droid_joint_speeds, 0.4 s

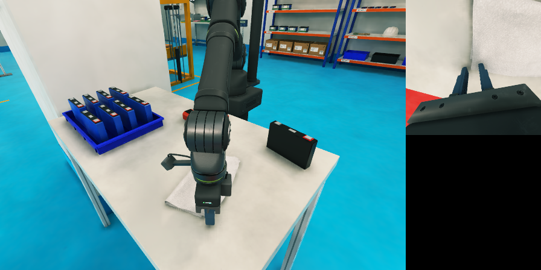R joints -35 62 53 0 64 85, 600 404 18, 0 0 -100, -77 -64 0, 26. Camera 813 618 430, -58 -61 -54, -71 70 -4

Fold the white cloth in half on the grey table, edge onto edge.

[0.00, 0.02, -0.01, 0.00, -0.01, 0.05, 0.82]
